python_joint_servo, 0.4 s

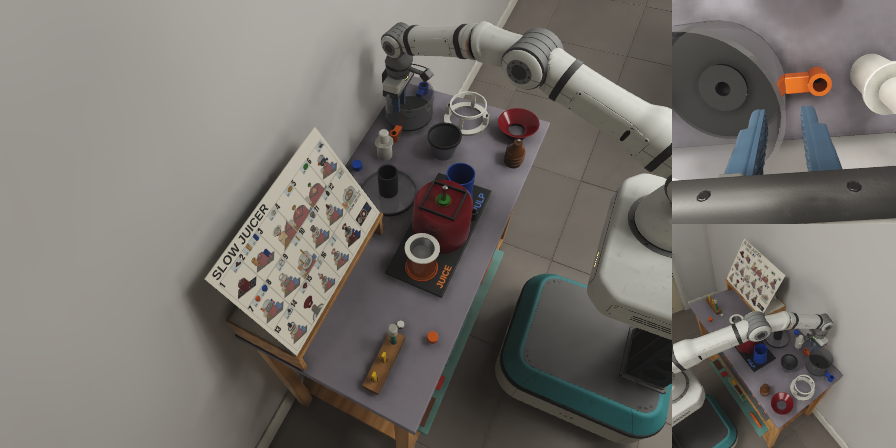R joints 16 71 42 0 67 -14, 777 -209 120, 0 0 -100, 3 100 0, 26. Torso joints 542. Camera 349 774 1177, 33 -43 -84, -89 -45 -12
arm.servo_j([0.283, 1.245, 0.730, -0.002, 1.165, -0.249])
arm.gripper.move(0.026)
torso.move(0.542)

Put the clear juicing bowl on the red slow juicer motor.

arm.servo_j([0.283, 1.295, 0.713, -0.002, 1.131, -0.248])
